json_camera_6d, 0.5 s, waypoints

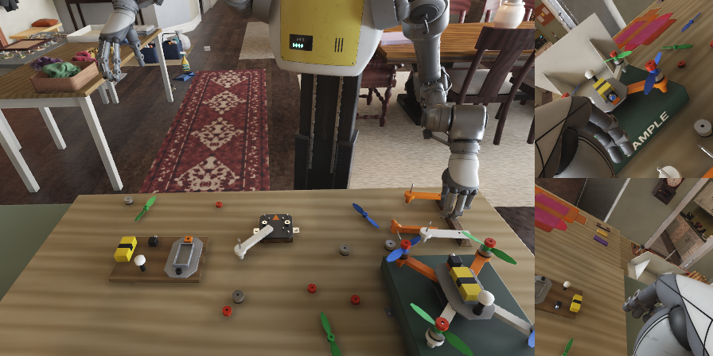R -387 -306 908, 3 80 59, -37 56 -74, 104, tips 9 -10 133, 25 112 135, 7 113 135, -11 113 131. L 471 80 857, 2 81 59, 21 -58 79, 32, tips 15 -26 134, 25 -75 135, 7 -75 135, -11 -43 71. Base. Camera 1532, -3 -80 -59
{"right": {"position": [-0.387, -0.306, 0.908], "rotation": [0.929, 0.196, -0.314, -0.369, 0.562, -0.741], "gripper": 0.104, "thumb": [0.009, -0.010, 0.133], "index": [0.025, 0.112, 0.135], "middle": [0.007, 0.113, 0.135], "ring": [-0.011, 0.113, 0.131]}, "left": {"position": [0.471, 0.080, 0.857], "rotation": [-0.977, -0.112, 0.181, 0.212, -0.578, 0.788], "gripper": 0.032, "thumb": [0.015, -0.026, 0.134], "index": [0.025, -0.075, 0.135], "middle": [0.007, -0.075, 0.135], "ring": [-0.011, -0.043, 0.071]}, "base": [0.000, 0.000, 0.000]}

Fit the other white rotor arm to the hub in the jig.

{"right": {"position": [-0.387, -0.306, 0.908], "rotation": [0.929, 0.196, -0.314, -0.369, 0.563, -0.740], "gripper": 0.104, "thumb": [0.009, -0.010, 0.133], "index": [0.025, 0.112, 0.135], "middle": [0.007, 0.113, 0.135], "ring": [-0.011, 0.113, 0.131]}, "left": {"position": [0.503, 0.104, 0.876], "rotation": [-0.996, -0.024, 0.083, 0.081, -0.589, 0.804], "gripper": 0.033, "thumb": [0.015, -0.026, 0.134], "index": [0.025, -0.075, 0.135], "middle": [0.007, -0.075, 0.135], "ring": [-0.011, -0.043, 0.071]}, "base": [0.000, 0.000, 0.000]}
